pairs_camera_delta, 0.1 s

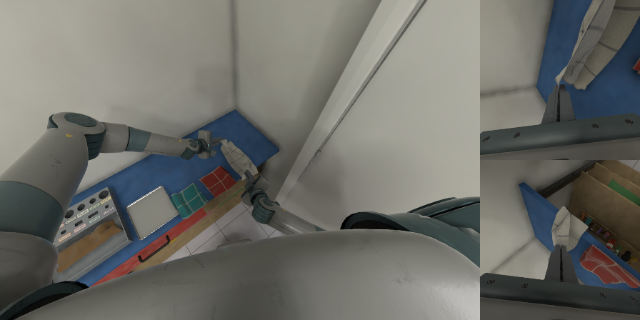R 38 66 822, -18 -43 88, -63 74 23, 2. L -109 -109 928, 41 -25 88, -11 94 32, 2. Base. Head -12 58. Camera 1608, 0 -53 -85

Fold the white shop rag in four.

R: position x=+3 y=-3 z=+0 rotation rx=-0.5 ry=+0.1 rz=+1.1 grip=-2 | L: position x=+3 y=-3 z=-1 rotation rx=-0.5 ry=+0.1 rz=-0.3 grip=-2 | base forward=+0 left=+0 turn_left=+0.0
